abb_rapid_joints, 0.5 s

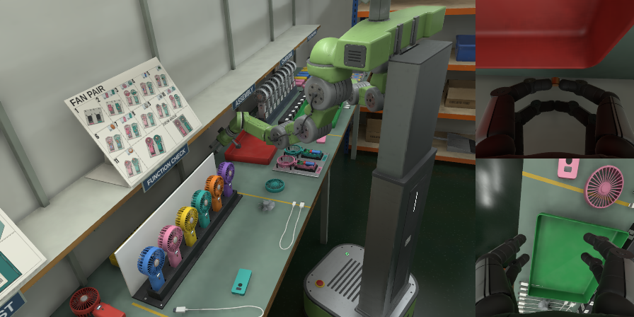R joints 30 1 65 46 122 146 56, 488 -432 117, -1 0 -100, 81 59 0, 90, tips 19 -53 147, 18 54 146, -18 53 146, -18 -53 147. L joints -9 24 23 44 -10 -62 -34, 763 178 43, 66 26 -71, -37 93 0, 7, tips 18 12 130, 18 -11 130, -18 -6 130, -18 6 129. Torso joints 711. Base. Camera -507 1121 913, 65 -56 -51, -70 -71 -10
T_ROB_R: MoveAbsJ [30.0,0.9,64.6,46.1,121.5,145.8,55.8], vmax, fine, tool0;
T_ROB_R: g_MoveTo 90.4;
T_ROB_R: Set_thumb [18.6,-52.9,146.6];
T_ROB_R: Set_index [18.4,53.6,146.3];
T_ROB_R: Set_middle [-18.4,53.3,146.5];
T_ROB_R: Set_ring [-18.4,-52.8,146.5];
T_ROB_L: MoveAbsJ [-9.2,23.7,23.3,43.7,-10.2,-61.9,-33.6], vmax, fine, tool0;
T_ROB_L: g_MoveTo 7.5;
T_ROB_L: Set_thumb [18.2,12.3,130.4];
T_ROB_L: Set_index [18.4,-11.2,130.3];
T_ROB_L: Set_middle [-18.4,-5.8,129.6];
T_ROB_L: Set_ring [-18.4,6.4,129.4];
Set_torso [711.0];
Set_base [0.0,0.0,0.0];

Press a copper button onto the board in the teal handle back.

T_ROB_R: MoveAbsJ [29.9,1.3,64.0,46.1,121.8,145.4,56.2], vmax, fine, tool0;
T_ROB_R: g_MoveTo 90.6;
T_ROB_R: Set_thumb [18.3,-53.7,146.6];
T_ROB_R: Set_middle [-18.4,53.0,146.5];
T_ROB_R: Set_ring [-18.4,-53.1,146.5];
T_ROB_L: MoveAbsJ [1.8,-5.2,34.0,74.3,49.3,-64.0,-110.2], vmax, fine, tool0;
T_ROB_L: g_MoveTo 0.0;
T_ROB_L: Set_thumb [18.3,8.9,128.5];
T_ROB_L: Set_index [18.4,-4.2,127.3];
T_ROB_L: Set_middle [-18.4,-1.3,127.2];
T_ROB_L: Set_ring [-18.4,1.9,127.0];
Set_torso [712.1];
Set_base [0.1,0.0,0.0];
